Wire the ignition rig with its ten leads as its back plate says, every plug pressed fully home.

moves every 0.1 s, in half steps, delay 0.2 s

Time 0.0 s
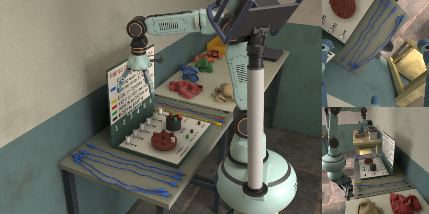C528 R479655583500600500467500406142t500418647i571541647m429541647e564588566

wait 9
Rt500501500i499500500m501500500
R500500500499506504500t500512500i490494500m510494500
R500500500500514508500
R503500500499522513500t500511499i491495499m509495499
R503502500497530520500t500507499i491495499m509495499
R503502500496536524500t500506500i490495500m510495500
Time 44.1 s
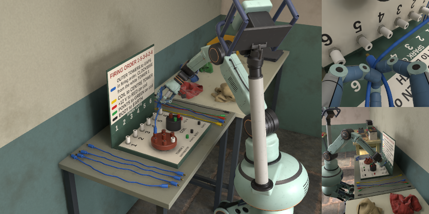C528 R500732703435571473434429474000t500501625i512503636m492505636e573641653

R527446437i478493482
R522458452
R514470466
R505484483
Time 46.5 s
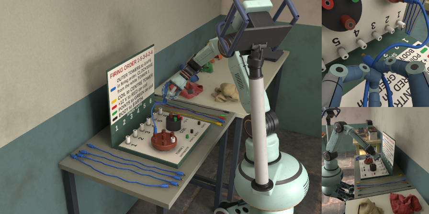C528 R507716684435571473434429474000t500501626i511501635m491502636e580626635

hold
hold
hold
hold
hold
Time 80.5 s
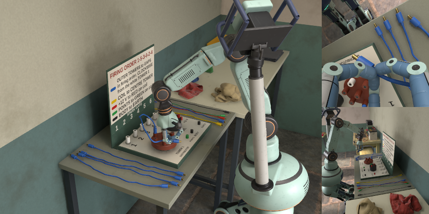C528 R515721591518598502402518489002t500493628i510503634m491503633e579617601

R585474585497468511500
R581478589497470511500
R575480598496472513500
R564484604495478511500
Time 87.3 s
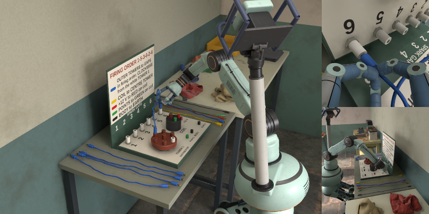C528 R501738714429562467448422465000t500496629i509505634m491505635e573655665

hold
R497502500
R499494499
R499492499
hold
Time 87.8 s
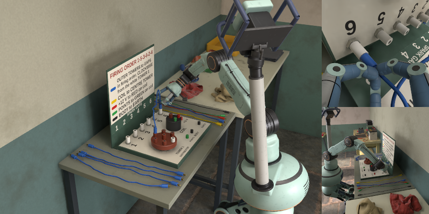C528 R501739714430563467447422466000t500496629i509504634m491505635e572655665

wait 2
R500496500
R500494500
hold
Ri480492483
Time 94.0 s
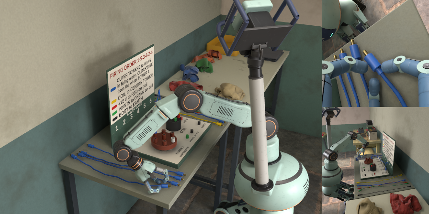C528 R501761560566575504425566496025t500480632i518508632m482508632e528665580

R503506500t500504500i495500500m505499500
Rt500499500i499502500m505499500
Rm505498500
Rm505498500
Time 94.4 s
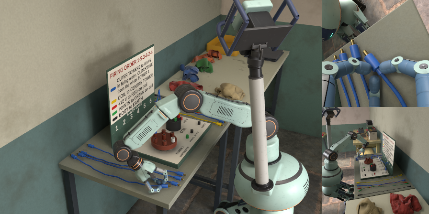C528 R502761560566575504425566496016t500484633i516507633m487506633e528665580

Rm505498500
Rm505498500
Rm503499500
Rt500504498i495500498m504498496
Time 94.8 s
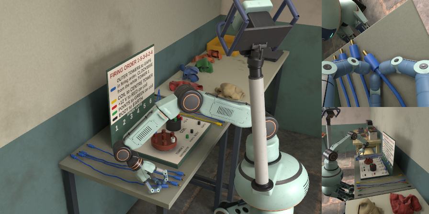C528 R502762560566575504425566495013t500483633i515506632m491504633e528665580

hold
R504506501t500505498i494499498
Rt500503499
R503508500m504499498
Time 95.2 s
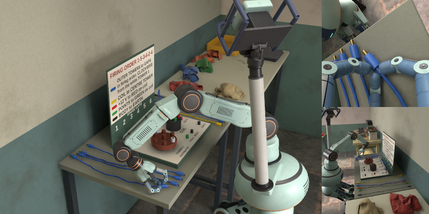C528 R502762560566575504425566495010t500484632i515506631m494503632e528665580

R503510500
hold
hold
hold
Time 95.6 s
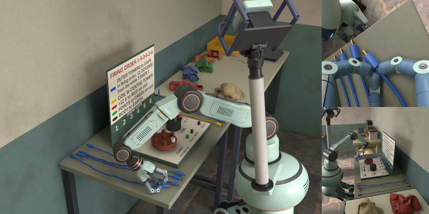C528 R502762560566575504426567495009t500485631i515506631m494502632e528666580

hold
hold
R504498501
R504488501
R503476500t500501501i494499497m506500496
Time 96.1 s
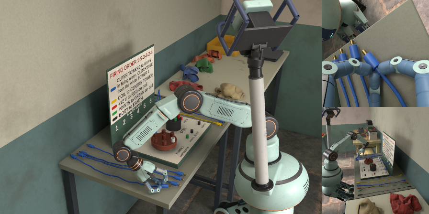C528 R502762560566575504426567495009t500485631i515506631m494502632e528666580

R500470500i493498496m507499495
R500480500t500501500m508499494
R500492500t500502499i492497495
Rt500505497i491497495m509496493
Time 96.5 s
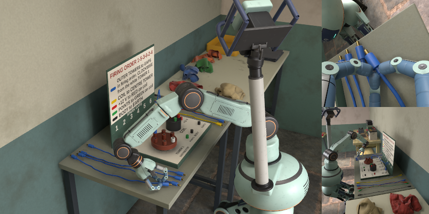C528 R502758560567574504426567496008t500487631i514506632m493503633e529663580

hold
Rt500505498i490496495m510496493
Rt500504498i489496494m511496492
Ri489495493m512496491
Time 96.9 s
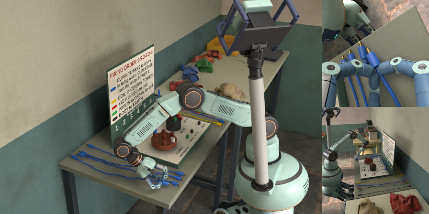C528 R502757560567574504426567496006t500489630i514506632m493501632e529662580

Rt500505497i488495492m513495490
R500490500t500506497i487494492m514495490
R500472500t500506496i486494491m515495489
R500450494t500507496m516494488
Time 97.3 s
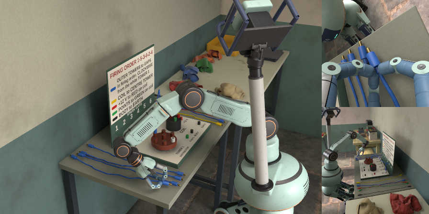C528 R502757560567574504426567496005t500490630i513506632m493501632e529662580

R504430484500502503500t500508495i485493489m517494487
R511420469502508513500i484493488m517493486
R516412452503516525500t500509494i483492488m518493485
R522406440506522534500
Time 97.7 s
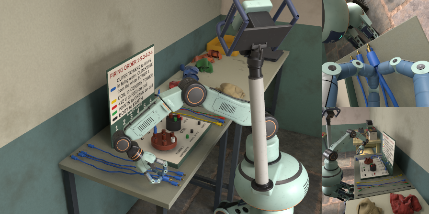C528 R502747558566575504425566496005t500490631i513506632m493501633e532657580

R523396436508528541500
R518406476511530544500t500510493i483492487m519492484
R505426544513532544500
R494454598513532541500
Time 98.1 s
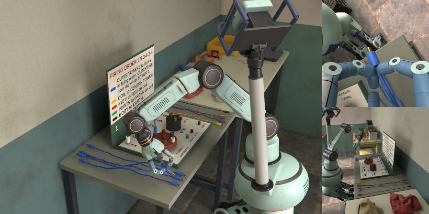C528 R506727546546589499412546511004t500491631i513505632m493501633e549636581

R488478619516532541500i482492487
R486492623520532539500
R486498626525532538500
R486500626526530536500
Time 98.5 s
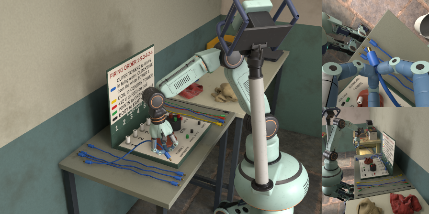C528 R505716563516599502408514537004t500491631i513505632m493501633e569621592

R486500623529530536500m520492484
R486500623533532538500
R485500625537532539500
R485504625539530538500
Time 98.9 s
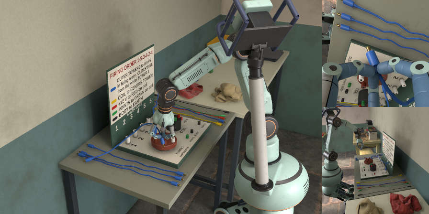C528 R501716590490598519420481557004t500491632i513505633m493501634e582615600

R483508620539526535500t500511492
R486522601533520526500
R491546567519512515500i482492486
R493556535510506507500
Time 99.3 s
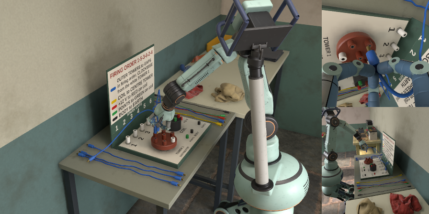C528 R498716617472584547444446563004t500491632i513505633m493500634e586614602

R497552514m520492483
R500536503
R500518500
hold
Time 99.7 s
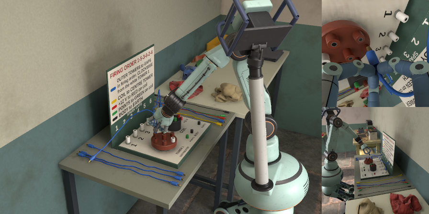C528 R496726627470577556452437560004t500491632i513505633m493500634e578617602

hold
hold
hold
hold
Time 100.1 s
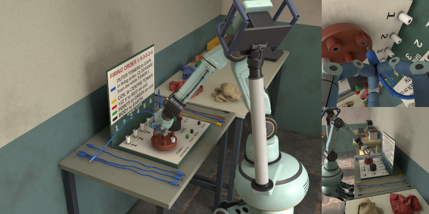C528 R496728627470577556451437560004t500491632i513505633m493500634e576618602

hold
hold
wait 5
R497500494503500491500
R493502490507500482500
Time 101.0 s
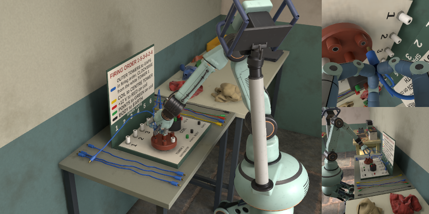C528 R496728627470577556451437560004t500491632i513505633m493500634e576618601

R491506486508500477500
R493506487505500480500
R497506494504500487500
R499506501
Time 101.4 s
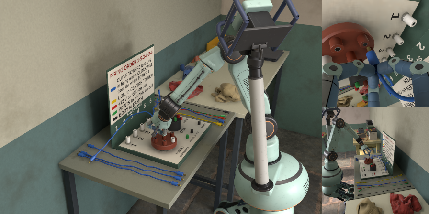C528 R495728626478577559445440558004t500491632i513505633m493500634e571620600

R500506506
R500506506
R500506506
R500506506
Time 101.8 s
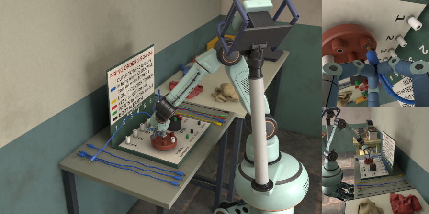C528 R495730625482578561441442557004t500491632i513504633m493500634e568621599

R500506503
R500504500
R500504497
R500504497
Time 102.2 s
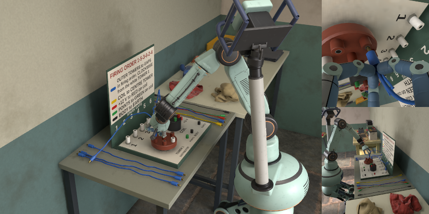C528 R495731626482578561441442557004t500491632i513505633m493500634e567622600

hold
hold
R500502500
hold
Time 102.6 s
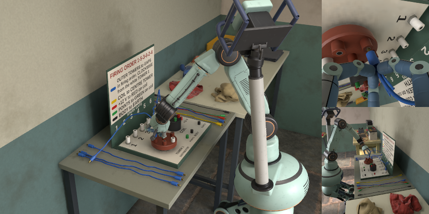C528 R495731626482578561441442557004t500491632i513505633m493500634e567622600

hold
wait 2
R500508500
R500514500
R500516500
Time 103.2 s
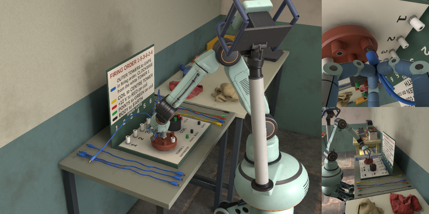C528 R495732626482578561441442557004t500491632i513505633m493500634e567622600

R499516501i482492486
R499518501
R499520501
R499522504
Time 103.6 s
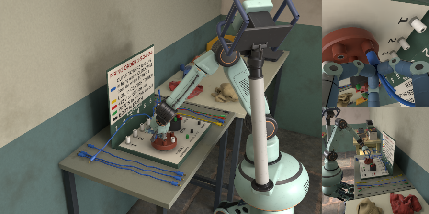C528 R495733625482577561442442557004t500491632i512505633m493501634e566623599

R500522503
hold
hold
hold
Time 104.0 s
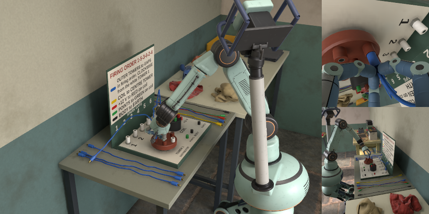C528 R495735625482577561442442557004t500492631i512506633m492502633e565623599

hold
R497508503
R497496503
R497496503
hold
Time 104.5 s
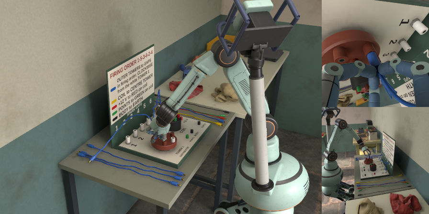C528 R495735625482578560442442557004t500493631i512507633m492502633e565623599

R500498500
hold
hold
hold
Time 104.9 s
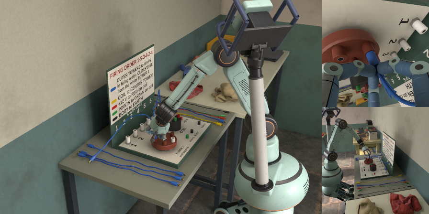C528 R495734626482578560441442557004t500491632i512505633m493501634e565623599

hold
Rt500509493i483493487m518493485
R500500500t500502496i491497493m508498492
Rt500494500i499502498m497505498
Rt500491501i503504499m492508499
Ri504505500m491509500
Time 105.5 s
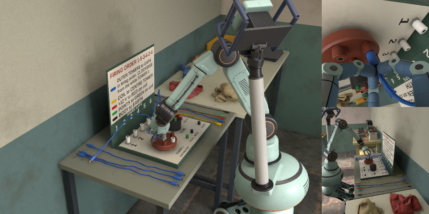C528 R495734626482578561441442557004t500491632i512505633m492500633e565623599

Rm493507500
Rt500499500i502501500m497503500
Rm500501500
Rm501499500
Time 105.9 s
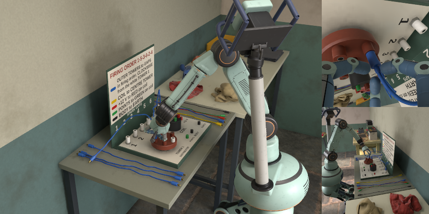C528 R495734626482577561442442557020t500482633i515509632m484509632e565623599

Ri499500500
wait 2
R504486487t500498500i502501500m498501500
R505470472499500501500
R494452455494504506500t500498500
R478444445487508510500
R453448451475518520500
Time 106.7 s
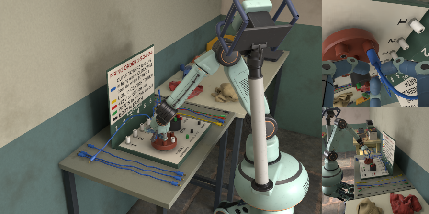C528 R495731623482578560442442557022t500481633i516510632m484509632e568622599

R433460463464526529500
R420472476458530532500
R416482483455532532500
R414490489455534529500
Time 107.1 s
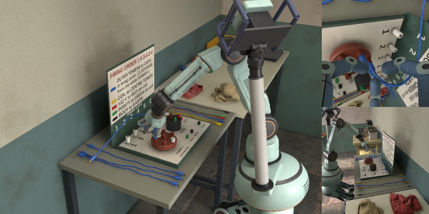C528 R486721612477584549458446573024t500480633i517510632m483510632e571620598

R411496491454536528500
R412506496455536526500
R412512499454536525500
R411520500452538521500
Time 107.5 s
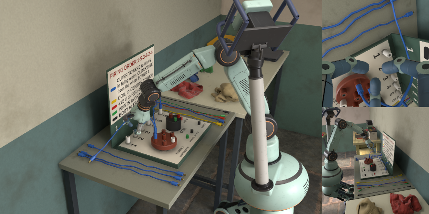C528 R468718608468591527489469594024t500480633i517510632m483510632e565623600

R412526501452536518500
R410532501452538518500
R411536503452538515500
R412542504451538511500
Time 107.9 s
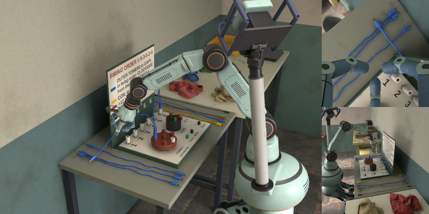C528 R448722607459591505519503598024t500480633i517510632m483510632e554631603

R417550506452538509500
R425564505451538508500
R435576509452536506500
R455584512465526505500
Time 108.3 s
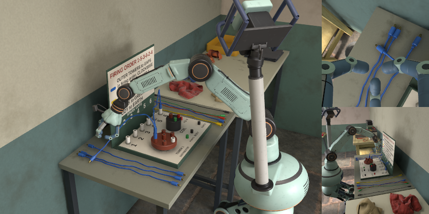C528 R431729607451586488541535584024t500480633i517510632m483510632e541644608

R475588515479516502500
R492570511490508502500
R502550510
R504526504500500500500
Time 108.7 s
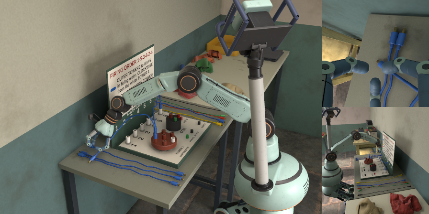C528 R418747609444579475557558558024t500480633i517510632m483510632e531659612

hold
hold
hold
R501516501499500499500
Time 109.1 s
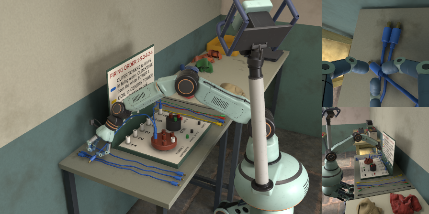C528 R419753611444579475557559556024t500480633i517510632m483510632e530663613

R501532504497502497500
R500536503
R499528501
R500516500
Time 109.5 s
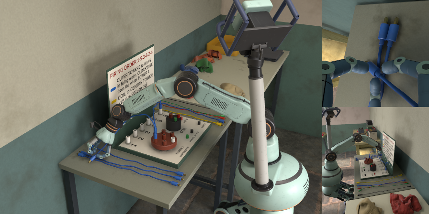C528 R419758611444579474559559555024t500480633i517510632m483510632e529665614

R500508500m500501501
R499508499500500500500
Rm499503502
Rm499503503
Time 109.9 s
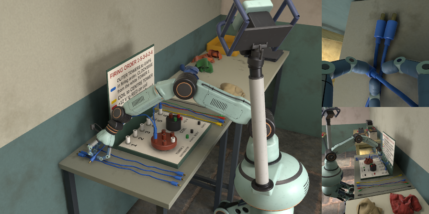C528 R419760611445579474559559555022t500480633i517510632m484508631e528667614

Rt500505500i496498500m503500502
R497504500
Rt500505500i496498500m504499501
Rt500499500i496497500m500501500
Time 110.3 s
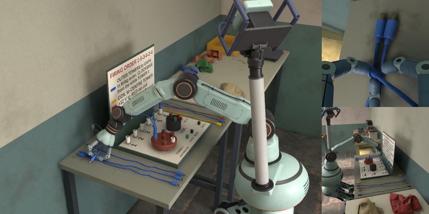C528 R419760611445579474559559555019t500482633i516509632m485507632e528667614

R497508500i496497500
Ri496497500
Ri496498500
Ri496498500
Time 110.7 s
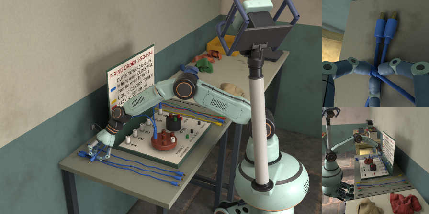C528 R419760611445579474559559555015t500482633i511506633m485506632e528667614

Ri496498500
Ri495497500
Ri495497500
Ri495497499
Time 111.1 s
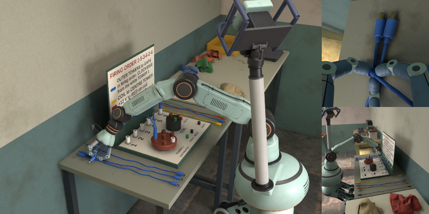C528 R419760611445579474559559555012t500482633i507504633m485506632e528667614

Ri494497499
Rt500505498i495497496m504500499
Ri494497495m506500498
Rt500505498
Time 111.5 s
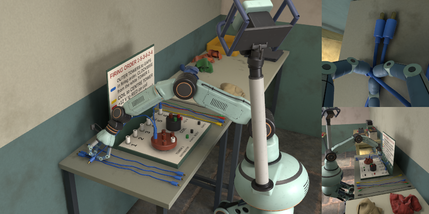C528 R419760611445579474559559555010t500482633i504502634m485506632e528667614

Ri494497495m507499498
Ri495497495m506499498
R496502499
R496494499t500506497i494496494m507498497
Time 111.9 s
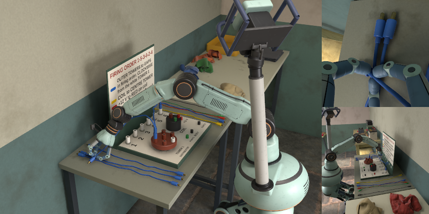C528 R419760611445579474559559555009t500484633i503502634m485506632e528667614

R497482497
R499468499t500502499i494498496m506500498
R500472500
R500486500
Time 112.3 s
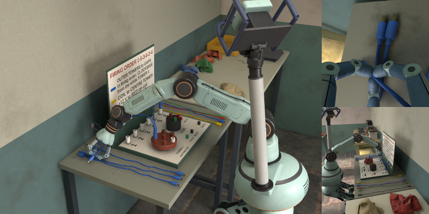C528 R419757611445579474559559555005t500488631i504501633m486505631e528666614

hold
Ri494497496
hold
R500490500m506500498
R500472500
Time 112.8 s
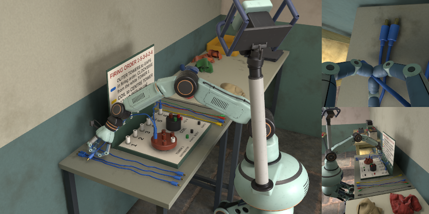C528 R419755611444579474559559555005t500488631i504501633m486505631e529664614

R506452503
R517434505504500501500
R534422514514500505500
R553420518528498511500
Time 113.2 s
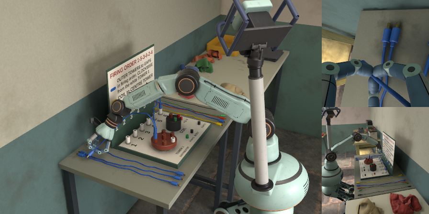C528 R419749611444579474559559555005t500488631i504501633m486505632e531661614

R570420523540496511500
R578420526547496506500
R581420531551494502500
R581424537551494496500
